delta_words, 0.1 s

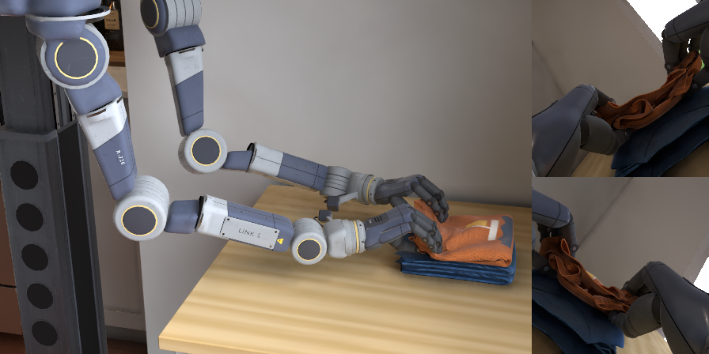R 300 641 1315, 83 56 6, 56 -83 3, 4, tips 14 31 124, 21 50 126, 1 50 127, -13 48 123, -28 49 110. L 332 647 1430, 69 56 -47, -46 83 32, 3, tips 18 -40 123, 21 -59 126, 4 -56 125, -13 -52 122, -27 -53 109. Base. Camera 707, 0 36 93, 100 1 0

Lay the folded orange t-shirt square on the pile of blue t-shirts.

R down 1 tipaway 0 close 4t504531488i498482492m503489494r500499499l500500500 L right 1 tipaway 0 close 3t501475488i499517493m500506497r500500500l500500500 B500500500
